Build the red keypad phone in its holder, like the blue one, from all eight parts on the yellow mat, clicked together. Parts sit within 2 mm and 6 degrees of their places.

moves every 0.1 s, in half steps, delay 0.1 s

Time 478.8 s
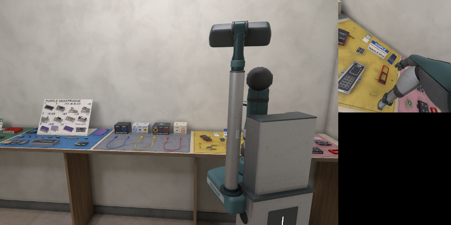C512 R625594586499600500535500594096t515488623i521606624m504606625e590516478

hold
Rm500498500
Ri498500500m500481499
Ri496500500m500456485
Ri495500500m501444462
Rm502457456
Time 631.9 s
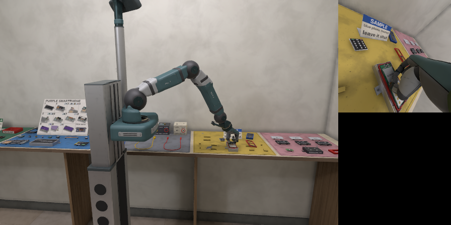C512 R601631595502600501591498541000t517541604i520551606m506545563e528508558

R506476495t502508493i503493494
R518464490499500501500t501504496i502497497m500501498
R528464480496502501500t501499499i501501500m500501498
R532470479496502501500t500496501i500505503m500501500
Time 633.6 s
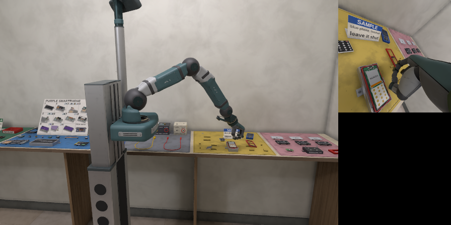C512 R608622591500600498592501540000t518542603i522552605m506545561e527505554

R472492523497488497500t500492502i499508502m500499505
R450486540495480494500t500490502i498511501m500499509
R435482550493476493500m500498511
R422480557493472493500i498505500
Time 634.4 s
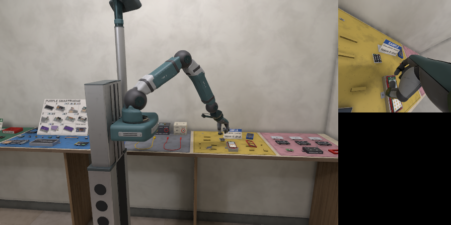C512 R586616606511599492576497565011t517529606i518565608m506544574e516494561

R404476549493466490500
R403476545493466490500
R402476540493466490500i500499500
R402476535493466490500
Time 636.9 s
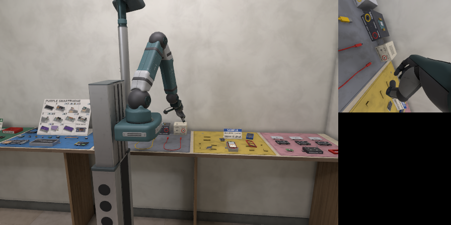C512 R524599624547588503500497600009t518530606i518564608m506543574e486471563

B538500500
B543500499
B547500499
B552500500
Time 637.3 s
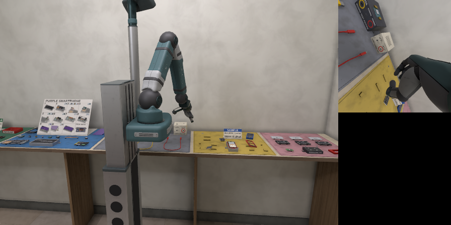C512 R541599622547588503500497600009t518530606i518564608m506543574e501471561

B556500500
B559500500
B563500500
B566500500
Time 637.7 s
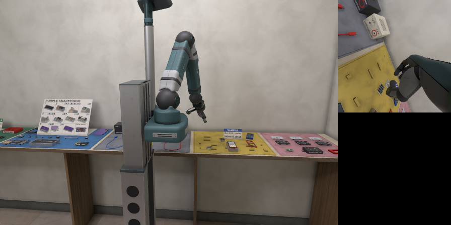C512 R563599619547588503501497600009t518530606i518564608m506543574e524471559

B569500500
B572500500
B574500500
B576500500
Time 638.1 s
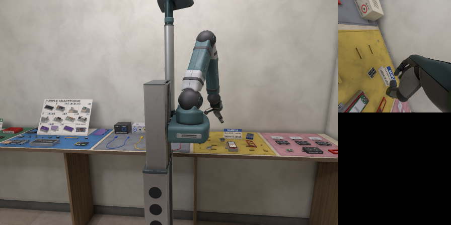C512 R591599616547588503501497600009t518530606i518564608m506543574e552471555

B577500500
B578500500
B578500499
B579500499
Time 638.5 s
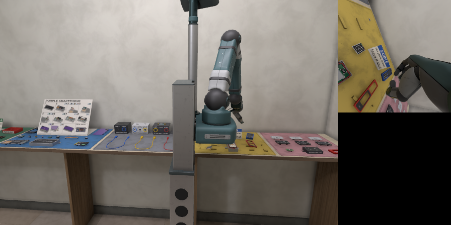C512 R623599613547588503501497600009t518530606i518564608m506543574e583471552

B579500500
B579500500
B578500500
B576500500
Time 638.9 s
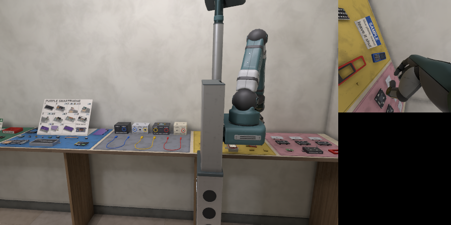C512 R655599609547588503501497600009t518530606i518564608m506543574e615471548

B574500500
B572500500
B570500500
B567500500
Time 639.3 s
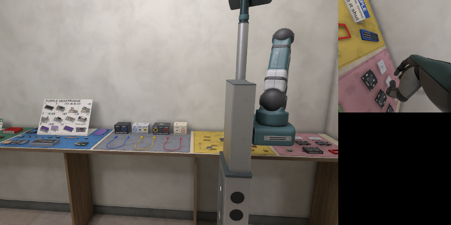C512 R686599605547588503501497600009t518530606i518564608m506543574e646471544

B565500499
B561500499
B557500500
B553500500
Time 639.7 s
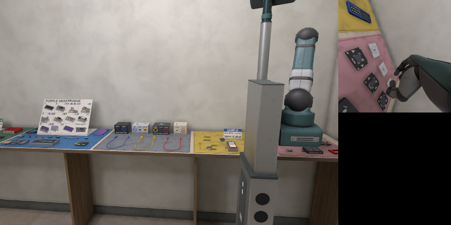C512 R712599602547588503501497600009t518530606i518564608m506543574e673471541

B549500500
B544500500
B539500500
B534500500
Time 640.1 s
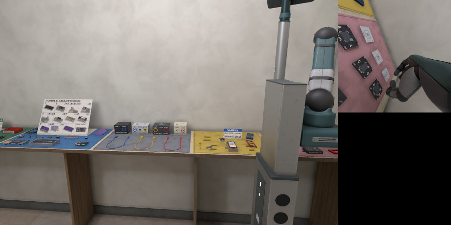C512 R733599600546588503501497600009t518530606i518564608m506543574e693471539

B529500500
B524500500
B519500500
B514500500
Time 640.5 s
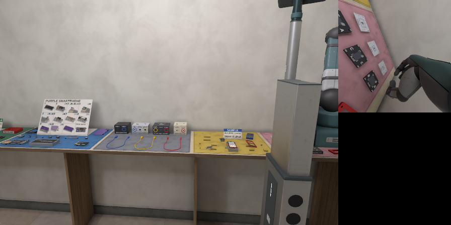C512 R745599598547588503501497600009t518530606i518564608m506543574e705471537

B508500500
hold
hold
hold
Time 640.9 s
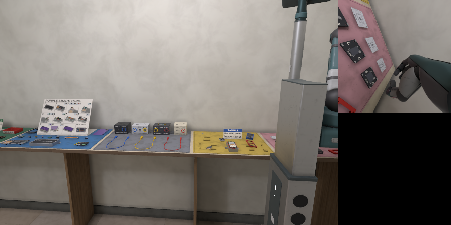C512 R749599598547588503501497600009t518530606i518564608m506543574e709471537

hold
hold
hold
hold
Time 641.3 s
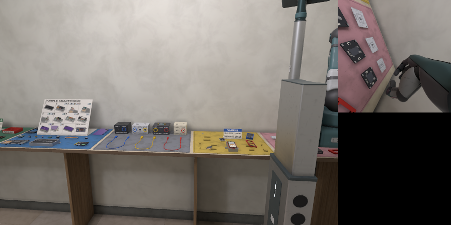C512 R749599598547588503501497600009t518530606i518564608m506543574e709471537

B500500504
B500500511
B500500522
R499500501500500500500 B500500532
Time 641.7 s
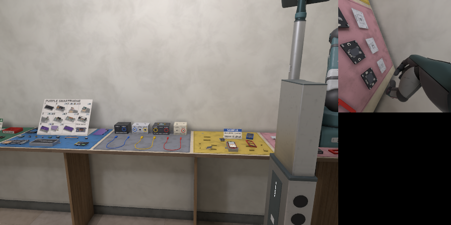C512 R749599598547588503500497600009t518530606i518564608m506543574e709471537

B500500541
B500500550
B500500558
B500500565
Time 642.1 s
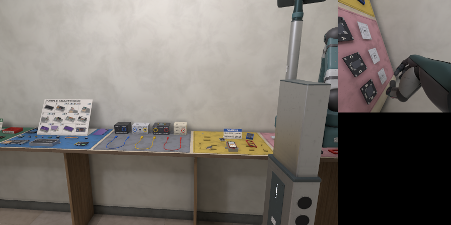C512 R739599605546588507491497599009t518530606i518564608m506543574e705471541

R497500499 B500500571
B500500576
B500500581
B500500584
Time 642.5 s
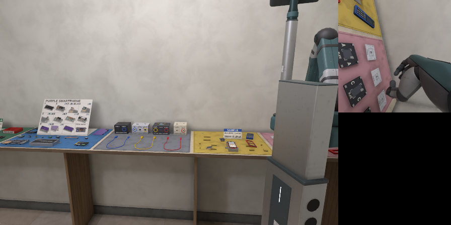C512 R714599617543589517469497595009t518530606i518564608m506543574e696471547

B500500586
B500500586
B500500586
B500500584
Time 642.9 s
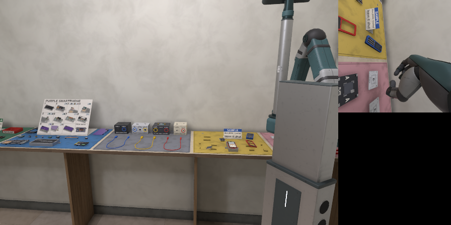C512 R685599624538589527447497585009t518530606i518564608m506543574e684471552

B500500581
B500500576
B500500571
B500500565
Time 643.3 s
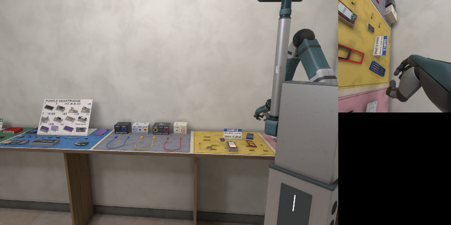C512 R655599624530589535429497570009t518530606i518564608m506543574e672471553

B500500558
B500500550
R500498500 B500500541
B500500532
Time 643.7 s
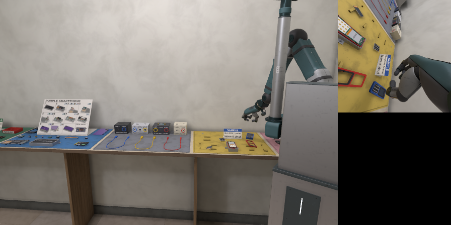C512 R635599620524588540418497557009t518530606i518564608m506543574e663471553

R502500501 B500500522
B500500512
R502500501
hold
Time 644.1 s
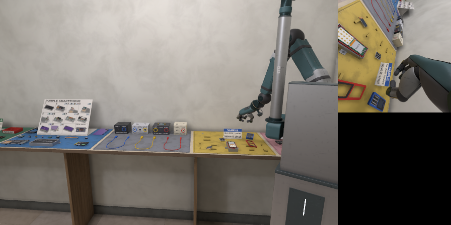C512 R627599617521588541414497551009t518530606i518564608m506543574e659471552

hold
R486492517500498500500 B500500500
R470486535503496499500
R451486556503492497500
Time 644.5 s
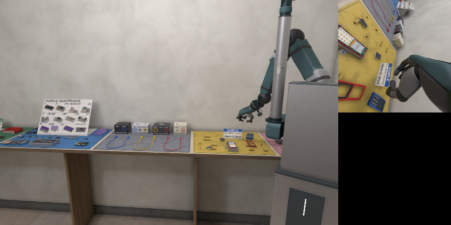C512 R626598618521588542414497551009t518530606i518564608m506543574e659471552

R439492569503492497500
R428504576503490497500
R424518575505490497500
R422526574505490497500
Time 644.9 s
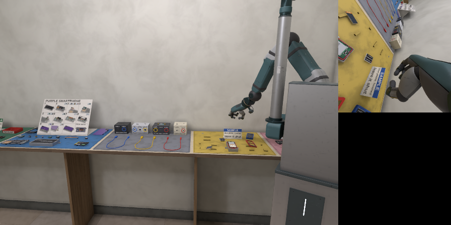C512 R614597631521587544411498546009t518530606i518564608m506543574e654475557

R420530574505490497500
R421534572505490497500
R420534569504490499500
R418534567506490500500
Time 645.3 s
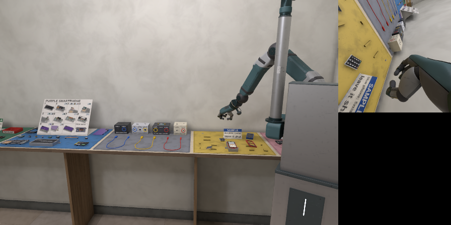C512 R600602645520586548408499540009t518530606i518564608m506543574e646487567

R417536564506490500500
R418542562505490497500
R418546560505490497500
R423552553504492499500
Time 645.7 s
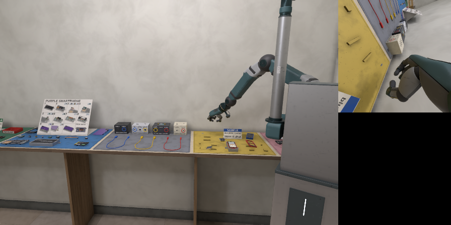C512 R584609659518584552406499534009t518530606i518564608m506543574e637503575

R429556545504492499500
R442554536504494499500
R456548526504494499500
R469536518
